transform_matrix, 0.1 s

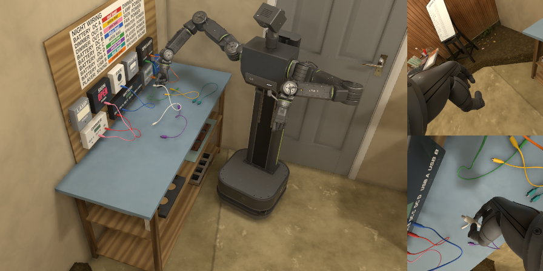R 337 -577 928, 90 12 -42, -43 2 -90, 0, tips 14 30 90, 15 47 92, 6 38 53, -9 35 47, -18 35 43. L 472 239 1062, 5 -13 -99, -94 -35 0, 12, tips 14 -22 91, 14 -57 91, 5 -36 62, -8 -34 56, -18 -33 50. Base. Camera 1777 682 2120, -65 -41 -64, -55 83 3
right matrix: 0.097 -0.426 0.900 0.337 -0.993 0.018 0.116 -0.577 -0.065 -0.905 -0.421 0.928; gripper: 0.000; thumb: 0.014 0.030 0.090; index: 0.015 0.047 0.092; middle: 0.006 0.038 0.053; ring: -0.009 0.035 0.047; little: -0.018 0.035 0.043
left matrix: 0.342 -0.939 0.047 0.472 -0.930 -0.345 -0.129 0.239 0.137 0.001 -0.991 1.062; gripper: 0.012; thumb: 0.014 -0.022 0.091; index: 0.014 -0.057 0.091; middle: 0.005 -0.036 0.062; ring: -0.008 -0.034 0.056; little: -0.018 -0.033 0.050
base: 0.000 0.000 0.000

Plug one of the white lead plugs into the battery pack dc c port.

right matrix: 0.098 -0.425 0.900 0.337 -0.993 0.017 0.116 -0.577 -0.065 -0.905 -0.420 0.928; thumb: 0.018 0.054 0.074; index: 0.022 0.024 0.073; little: -0.018 0.035 0.042
left matrix: 0.342 -0.939 0.046 0.471 -0.930 -0.345 -0.129 0.239 0.137 0.002 -0.991 1.063
